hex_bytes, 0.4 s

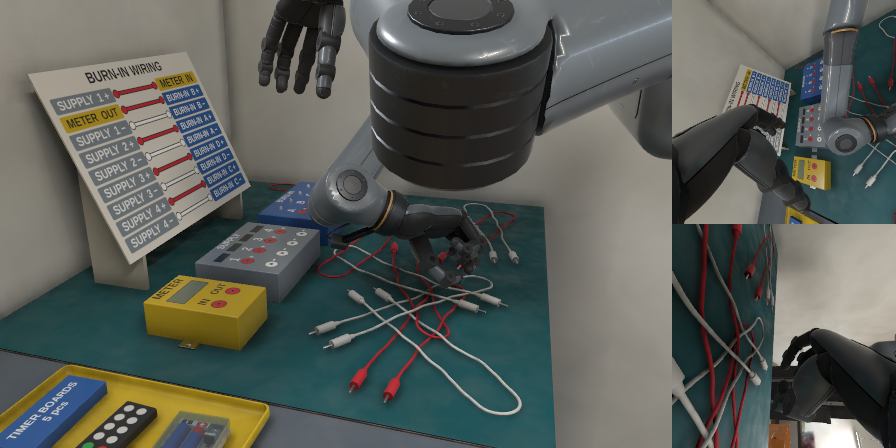R 191 370 774, 58 70 -43, 73 -20 66, 7, tips 17 30 107, 25 63 108, 6 44 75, -13 40 67. L -36 91 725, -16 98 -14, 38 -7 -92, 96, tips 17 13 122, 29 -106 123, 6 -107 125, -18 -107 121. Base. Camera 424, 0 35 94, 100 0 0

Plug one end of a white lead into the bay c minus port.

9407B29B178181B783ED7800800800800800800800800800800800800800800800800800800000800800800800800800800800800800800800800800800
